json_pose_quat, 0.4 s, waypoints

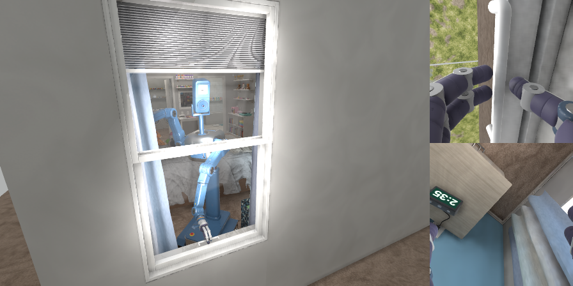R 547 -225 1243, 0 0 -100, 0 100 0, 126, tips 0 -75 146, 12 74 147, -12 74 147. L 690 328 711, 63 66 -41, -28 -30 -91, 16, tips 0 17 145, 12 -17 146, -12 -17 146. Camera 1686 832 1700, -88 -39 -27, -39 92 -3
{"right": {"position": [0.547, -0.225, 1.243], "rotation": [0.002, 0.000, -1.000, 0.000], "gripper": 0.126, "thumb": [0.000, -0.075, 0.146], "index": [0.012, 0.074, 0.147], "middle": [-0.012, 0.074, 0.147]}, "left": {"position": [0.690, 0.328, 0.711], "rotation": [0.505, -0.780, 0.311, -0.202], "gripper": 0.016, "thumb": [0.000, 0.017, 0.145], "index": [0.012, -0.017, 0.146], "middle": [-0.012, -0.017, 0.146]}}

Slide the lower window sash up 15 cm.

{"right": {"position": [0.548, -0.225, 1.243]}, "left": {"gripper": 0.005, "thumb": [0.000, 0.011, 0.145], "index": [0.012, -0.010, 0.146], "middle": [-0.012, -0.010, 0.146]}}
